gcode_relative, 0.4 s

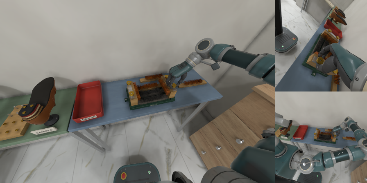R 495 -268 919, 0 0 -100, -12 99 0, 28, tips 15 25 125, 24 67 126, 7 68 125, -10 40 66, -21 39 59. Base. Camera 131 -13 1300, 66 -7 -75, -11 -99 0

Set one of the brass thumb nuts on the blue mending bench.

G91 G1 X-1.0 Y-0.1 Z1.3 A0.1 B0.0 C0.5 S7.9
M100 (thumb) 1.0 12.4 -4.7
M100 (index) -0.9 -5.4 -1.9
M100 (middle) -1.0 -5.1 -2.8
M100 (ring) 0.1 -0.2 -2.5
M100 (little) -0.3 0.1 -2.0
